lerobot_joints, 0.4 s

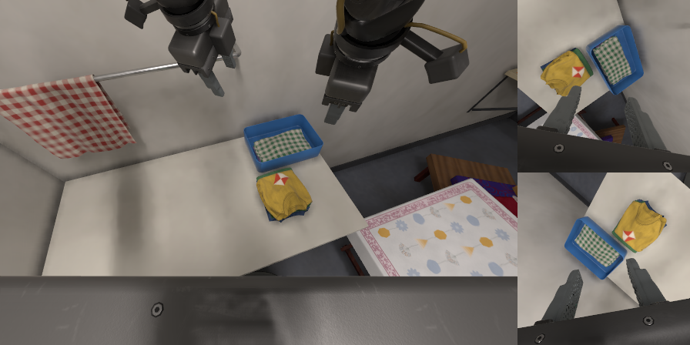R joints 150 14 -104 130 -72 27 132, 418 -139 549, 39 -16 -91, -84 33 -42, 56. L joints 135 18 -99 114 -70 17 79, 500 68 549, 39 -15 -91, 84 -34 42, 55. Torso joints 855. Base. Head 0 56. Camera 128 -3 758, 56 0 -83, 0 -100 0
{"right_j1.pos": 149.7, "right_j2.pos": 14.2, "right_j3.pos": -104.5, "right_j4.pos": 129.7, "right_j5.pos": -72.4, "right_j6.pos": 27.3, "right_j7.pos": 132.3, "right_grip.pos": 51, "left_j1.pos": 135.2, "left_j2.pos": 17.9, "left_j3.pos": -99.2, "left_j4.pos": 114.0, "left_j5.pos": -70.4, "left_j6.pos": 16.8, "left_j7.pos": 78.9, "left_grip.pos": 50, "t1.pos": 855.2, "forward.pos": 0.0, "left.pos": 0.0, "turn_left.pos": 0.0, "pan.pos": 0.0, "tilt.pos": 55.9}

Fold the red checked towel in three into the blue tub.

{"right_j1.pos": 149.7, "right_j2.pos": 14.0, "right_j3.pos": -104.4, "right_j4.pos": 129.5, "right_j5.pos": -72.4, "right_j6.pos": 27.3, "right_j7.pos": 132.3, "right_grip.pos": 51, "left_j1.pos": 135.2, "left_j2.pos": 18.3, "left_j3.pos": -99.0, "left_j4.pos": 114.0, "left_j5.pos": -70.3, "left_j6.pos": 17.0, "left_j7.pos": 78.9, "left_grip.pos": 50, "t1.pos": 855.3, "forward.pos": -0.4, "left.pos": 0.0, "turn_left.pos": 10.5, "pan.pos": 0.0, "tilt.pos": 56.0}
